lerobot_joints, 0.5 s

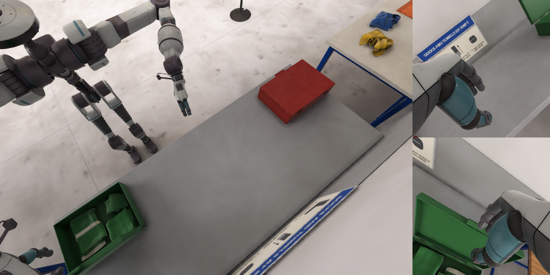R joints 140 36 -119 67 103 -64 28, 910 -282 1267, -15 1 -99, 99 1 -15, 46, tips 21 25 153, 30 92 155, 6 91 155. L joints 126 108 -118 133 57 -31 24, 519 443 1025, 30 -7 -95, -92 25 -30, 48, tips 21 -24 154, 30 -92 155, 6 -93 155. Torso joints 499. Base. Camera 1151 234 1988, -38 19 -90, 58 81 -7
{"right_j1.pos": 139.5, "right_j2.pos": 35.8, "right_j3.pos": -118.7, "right_j4.pos": 67.2, "right_j5.pos": 103.0, "right_j6.pos": -63.9, "right_j7.pos": 27.9, "right_grip.pos": 39, "right_thumb_x.pos": 21.1, "right_thumb_y.pos": 24.7, "right_thumb_z.pos": 153.4, "right_index_x.pos": 29.6, "right_index_y.pos": 91.6, "right_index_z.pos": 154.8, "right_middle_x.pos": 5.8, "right_middle_y.pos": 91.2, "right_middle_z.pos": 154.6, "left_j1.pos": 126.1, "left_j2.pos": 107.5, "left_j3.pos": -118.4, "left_j4.pos": 132.8, "left_j5.pos": 57.4, "left_j6.pos": -30.9, "left_j7.pos": 24.0, "left_grip.pos": 41, "left_thumb_x.pos": 21.4, "left_thumb_y.pos": -23.7, "left_thumb_z.pos": 153.7, "left_index_x.pos": 29.7, "left_index_y.pos": -92.3, "left_index_z.pos": 154.8, "left_middle_x.pos": 6.3, "left_middle_y.pos": -92.7, "left_middle_z.pos": 154.7, "t1.pos": 499.0, "forward.pos": 0.0, "left.pos": 0.0, "turn_left.pos": 0.0}

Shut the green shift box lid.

{"right_j1.pos": 133.9, "right_j2.pos": 28.1, "right_j3.pos": -116.8, "right_j4.pos": 50.3, "right_j5.pos": 106.9, "right_j6.pos": -65.9, "right_j7.pos": 19.0, "right_grip.pos": 39, "right_thumb_x.pos": 21.2, "right_thumb_y.pos": 24.9, "right_thumb_z.pos": 153.4, "right_index_x.pos": 29.6, "right_index_y.pos": 91.6, "right_index_z.pos": 154.8, "right_middle_x.pos": 5.9, "right_middle_y.pos": 91.3, "right_middle_z.pos": 154.5, "left_j1.pos": 126.1, "left_j2.pos": 107.6, "left_j3.pos": -118.3, "left_j4.pos": 132.8, "left_j5.pos": 57.7, "left_j6.pos": -30.8, "left_j7.pos": 23.8, "left_grip.pos": 41, "left_thumb_x.pos": 21.4, "left_thumb_y.pos": -23.2, "left_thumb_z.pos": 153.6, "left_index_x.pos": 29.8, "left_index_y.pos": -93.0, "left_index_z.pos": 154.9, "left_middle_x.pos": 6.3, "left_middle_y.pos": -92.8, "left_middle_z.pos": 154.7, "t1.pos": 498.5, "forward.pos": -0.1, "left.pos": 0.2, "turn_left.pos": 0.0}
